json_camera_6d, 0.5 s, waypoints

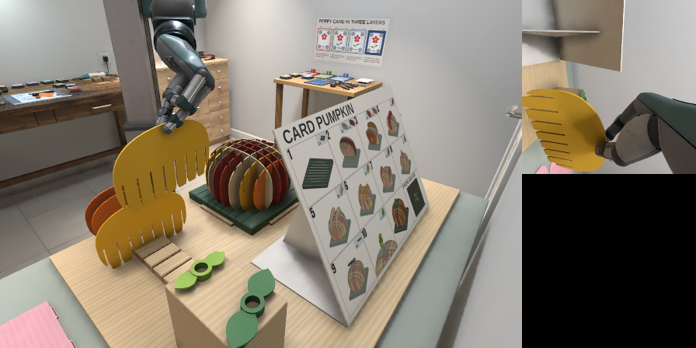R -132 -70 410, -37 89 -27, 82 18 -54, 0, tips 15 39 124, 17 52 126, 7 44 67. Base. Camera 1246, 1 -88 -47
{"arm": {"position": [-0.132, -0.070, 0.410], "rotation": [0.434, 0.427, 0.794, 0.820, 0.178, -0.544], "gripper": 0.000, "thumb": [0.015, 0.039, 0.124], "index": [0.017, 0.052, 0.126], "middle": [0.007, 0.044, 0.067]}, "base": [0.000, 0.000, 0.000]}

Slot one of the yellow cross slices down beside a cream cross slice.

{"arm": {"position": [-0.132, -0.070, 0.410], "rotation": [0.434, 0.428, 0.793, 0.819, 0.179, -0.545], "gripper": 0.000, "thumb": [0.017, 0.045, 0.122], "index": [0.018, 0.046, 0.124], "middle": [0.007, 0.044, 0.067]}, "base": [-0.013, 0.000, 0.024]}
